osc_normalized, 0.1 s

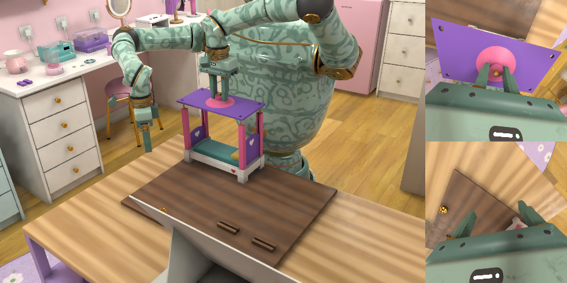R 525 -162 905, 0 0 -100, -64 -76 0, 92. L 343 -14 1021, 0 0 -100, 1 -100 0, 29. Base. Camera 1234 686 1501, -67 -56 -49, -61 79 -5

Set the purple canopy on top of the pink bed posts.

[0.000, 0.000, 0.000, 0.000, 0.000, 0.000, -0.67, -0.003, 0.000, -0.014, -0.008, 0.006, 0.000, 0.99, 0.000, 0.000, 0.000]
